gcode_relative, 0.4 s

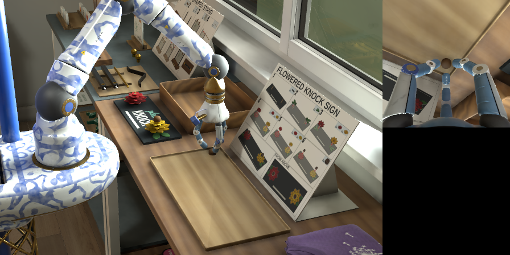R 510 -29 36, 0 0 -100, 1 100 0, 29, tips 0 -22 147, 20 11 147, -20 11 147. Base. Camera -149 -1531 930, 32 83 -46, 93 -36 2

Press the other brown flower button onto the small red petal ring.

G91 G1 X1.3 Y-0.1 Z-12.5 A0.4 B-0.3 C0.0 S29.3
